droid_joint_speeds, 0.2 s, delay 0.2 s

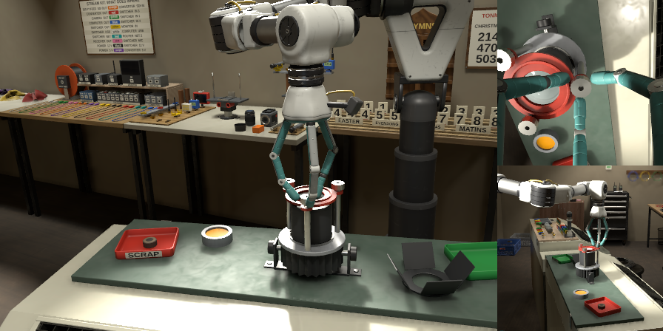R joints 75 53 -77 96 81 -92 90, 603 -332 1039, -1 0 -100, 66 -75 0, 29, tips 0 -21 199, 18 11 199, -18 10 199. Torso joints 498. Base. Camera 1385 -335 1364, -94 -12 -32, -11 99 -5

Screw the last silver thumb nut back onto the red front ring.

[0.08, 0.02, -0.12, 0.02, 0.03, 0.05, -2.07, 0.82, 0.000, -0.004, 0.005, 0.000, 0.000, 0.000, -0.004, 0.003, 0.005, 0.004, 0.000, 0.000, 0.00]
